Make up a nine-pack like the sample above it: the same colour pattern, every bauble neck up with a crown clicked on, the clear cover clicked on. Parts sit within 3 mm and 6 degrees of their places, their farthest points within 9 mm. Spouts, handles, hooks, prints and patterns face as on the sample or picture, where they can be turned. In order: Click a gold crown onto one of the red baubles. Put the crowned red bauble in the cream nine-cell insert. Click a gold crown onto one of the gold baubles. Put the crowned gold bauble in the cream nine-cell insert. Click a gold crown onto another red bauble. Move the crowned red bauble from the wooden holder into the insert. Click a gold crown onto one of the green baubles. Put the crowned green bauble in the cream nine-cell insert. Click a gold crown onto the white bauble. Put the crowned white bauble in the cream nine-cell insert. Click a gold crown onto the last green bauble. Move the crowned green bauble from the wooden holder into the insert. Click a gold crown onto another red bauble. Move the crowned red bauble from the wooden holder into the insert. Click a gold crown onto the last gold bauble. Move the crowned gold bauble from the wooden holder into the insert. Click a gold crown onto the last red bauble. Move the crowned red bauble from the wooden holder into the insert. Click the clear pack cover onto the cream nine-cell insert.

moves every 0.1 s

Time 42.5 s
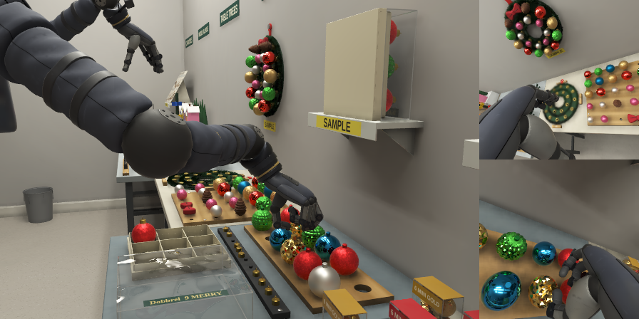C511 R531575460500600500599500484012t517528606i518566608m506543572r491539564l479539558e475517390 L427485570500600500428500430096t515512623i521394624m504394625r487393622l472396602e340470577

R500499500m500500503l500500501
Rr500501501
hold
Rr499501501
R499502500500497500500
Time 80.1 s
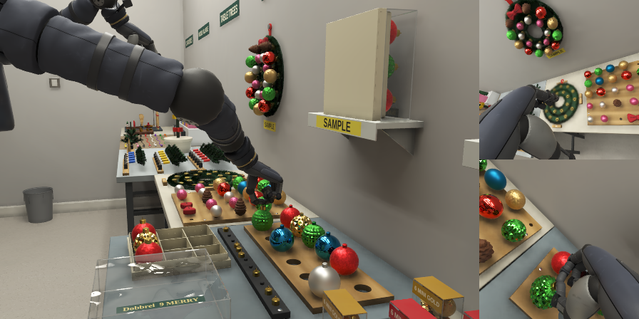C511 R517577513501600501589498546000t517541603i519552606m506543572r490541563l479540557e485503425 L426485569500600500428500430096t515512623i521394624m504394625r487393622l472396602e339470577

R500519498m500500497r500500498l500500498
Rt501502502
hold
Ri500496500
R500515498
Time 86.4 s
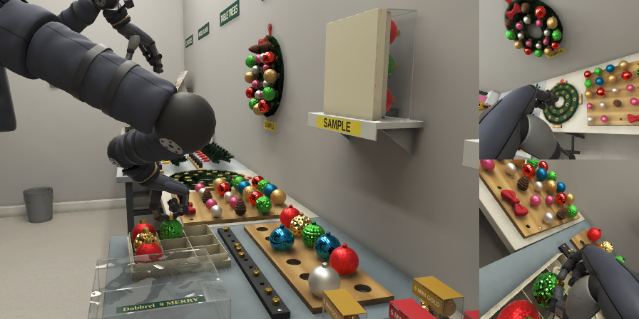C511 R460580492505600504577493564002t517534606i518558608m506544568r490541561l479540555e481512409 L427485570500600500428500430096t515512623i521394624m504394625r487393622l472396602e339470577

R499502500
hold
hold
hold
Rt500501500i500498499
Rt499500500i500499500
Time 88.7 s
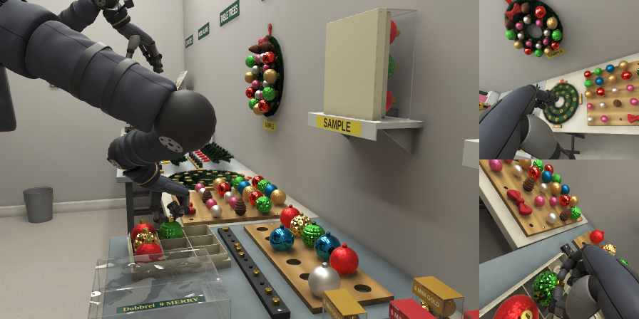C511 R459580491505600504573493568003t517533607i519559609m506543574r490540566l479539559e482511407 L427485570500600500428500430096t515512623i521394624m504394625r487393622l472396602e339470577

R500500500m500500497r500500497l500500498
R500499500t501502499i501496499l500500497
R500498500i500497500m500500497r500500497
R500498500m500500497l500501498
Ri500498499r500501498
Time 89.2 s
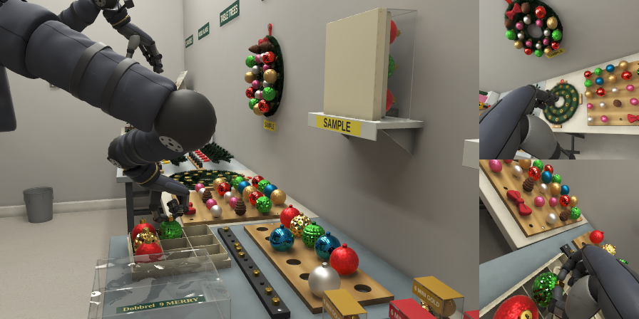C511 R459580491505600504573494568003t518533606i518558608m506543570r490540562l479539556e482511407 L427485570500600500428500430096t515512623i521394624m504394625r487393622l472396602e339470577

R500499500l500501499
hold
hold
hold
R500500501497503499500e501499511
R499501503495505497500
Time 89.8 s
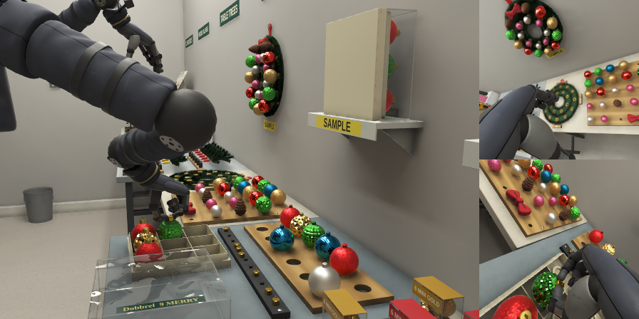C511 R459580491506600502574494567002t518533606i518558608m506543569r490541561l479540555e482511408 L427485570500600500428500430096t515512623i521394624m504394625r487393622l472396602e339470577

R500502503496504497500
hold
R500501500
hold
hold
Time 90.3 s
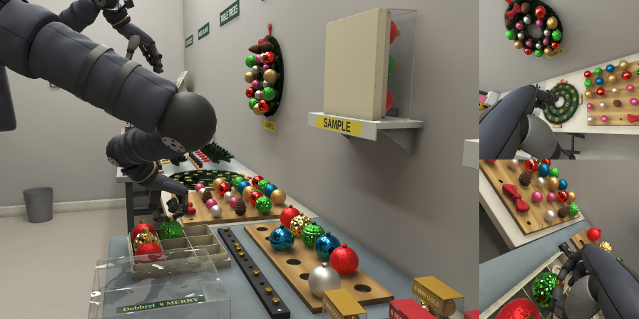C511 R460580492508600499576494564002t518533606i518558608m506543569r490541561l479540555e482512412 L427485570500600500428500430096t515512623i521394624m504394625r487393622l472396602e339470577

hold
Rt499501500
Rt500501500i500499500
Rt500499500i500501500
Rt501498500i500502500
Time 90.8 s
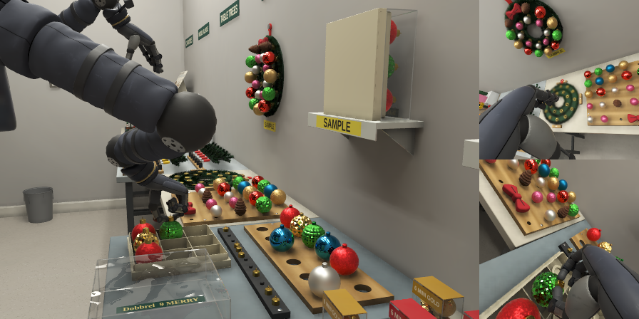C511 R460580492508600499576494564003t518533607i518559609m506543569r490541561l479540555e482512412 L427485570500600500428500430096t515512623i521394624m504394625r487393622l472396602e339470577

Rt500496500i499503499
Rt500495502i499504500
Rt499497500i499505500m500500502r500500502l500500502
Rt500500499m500500504
Rt500501499m500500504
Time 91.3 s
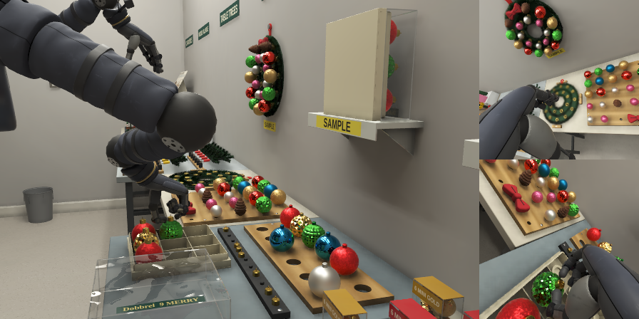C511 R460580492508600499576495564011t518528607i517564608m506543571r491541563l478540557e482512412 L427485570500600500428500430096t515512623i521394624m504394625r487393622l472396602e339470577

Ri500501499m500500503r500500502l500500502
Rm500500502
Rr499500502
Rl500499501
Rr500499501
hold
R500498500l501500500
R500491500l501500500
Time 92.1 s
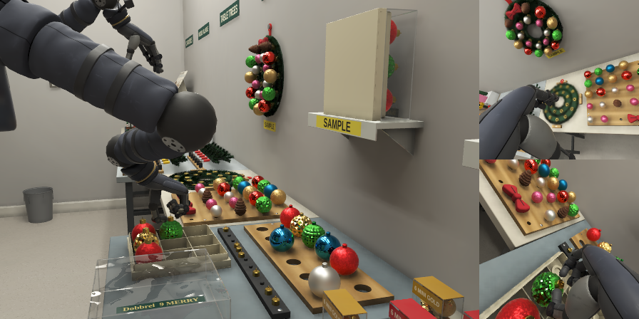C511 R460580492508600499576495564010t518529607i517566607m506543574r490540566l478539559e482512412 L427485570500600500428500430096t515512623i521394624m504394625r487393622l472396602e339470577

R502483497
R511484484
R523490470500500501500
R530495461e503474451
R532498458501500501500e499471449
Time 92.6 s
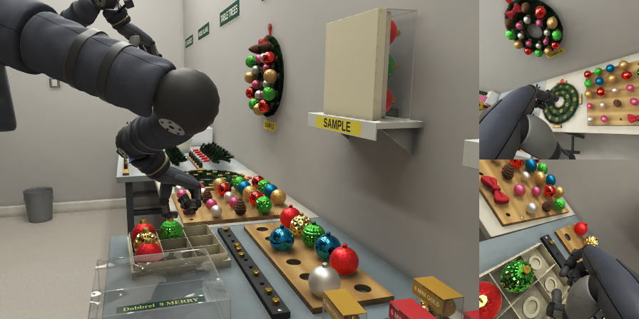C511 R468574481508600499576495564010t518529607i517566607m506543574r490540566l479539559e484504398 L427485570500600500428500430096t515512623i521394624m504394625r487393622l472396602e339470577

R532500457500500502500
R532500458500501502500
R532499458
R532499457500501501500
R532500457
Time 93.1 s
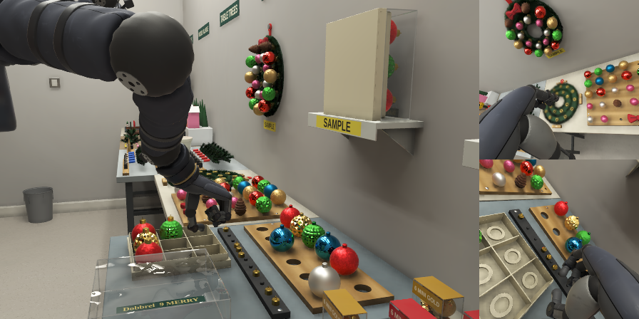C511 R486574459505600499577497563010t518529607i517566607m506543574r490540566l479539559e478489372 L427485570500600500428500430096t515512623i521394624m504394625r487393622l472396602e339470577

R532500458501500502500
R532500458501500502500
R532500458500501502500
R532500458
R532500458500501501500
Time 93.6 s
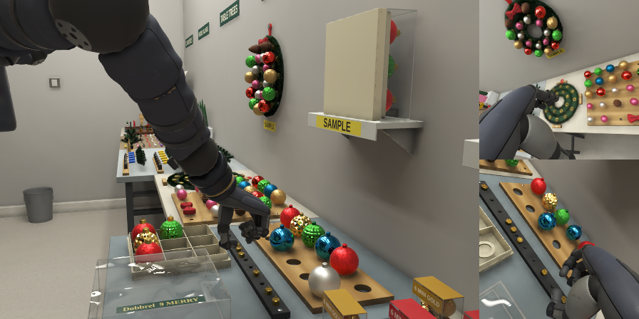C511 R505574434502600499578499563010t518529607i517566607m506543574r490540566l479539559e469478358 L427485570500600500428500430096t515512623i521394624m504394625r487393622l472396602e339470577

R532503458
R530508459500500501500
R524518467
R517527478500500501500
R509527490
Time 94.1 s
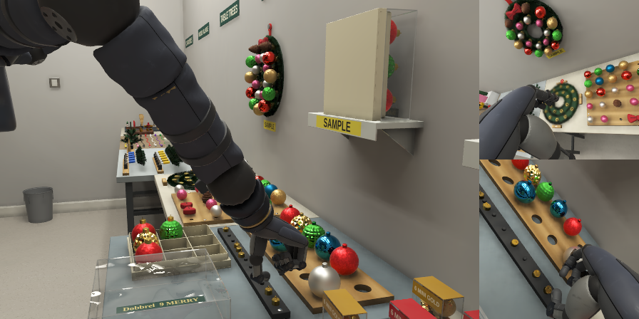C511 R517581418500600500578500563010t518529607i517566607m506543574r490540566l479539559e467476356 L427485570500600500428500430096t515512623i521394624m504394625r487393622l472396602e339470577

R503521497
R500511500
hold
R499500500
hold
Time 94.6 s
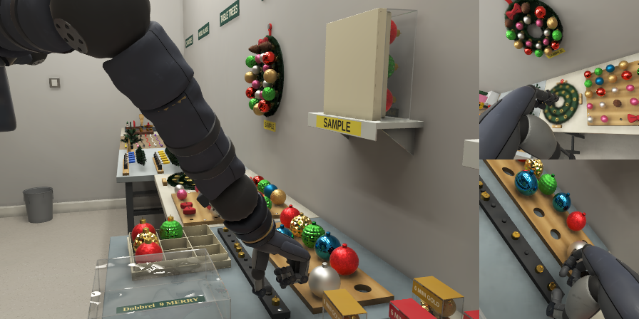C511 R518587417500600499578501562010t518529607i517566607m506543574r490540566l479539559e469479358 L427485570500600500428500430096t515512623i521394624m504394625r487393622l472396602e339470577

hold
R501507500501502500500
R501513500501503500500
R500514500500502500500
R500511499
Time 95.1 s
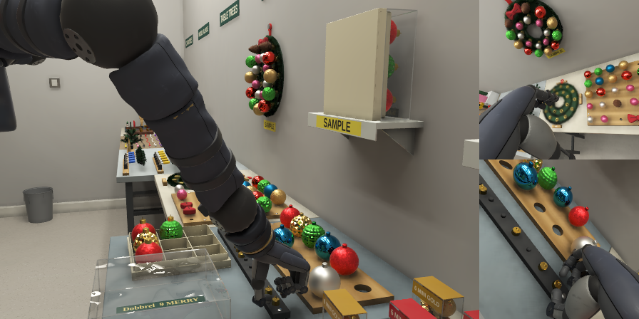C511 R518592417500600500580500560010t518529607i517566607m506543574r490540566l479539559e470482360 L427485570500600500428500430096t515512623i521394624m504394625r487393622l472396602e339470577

R500507500
hold
hold
hold
Rt500505500i501496501
hold
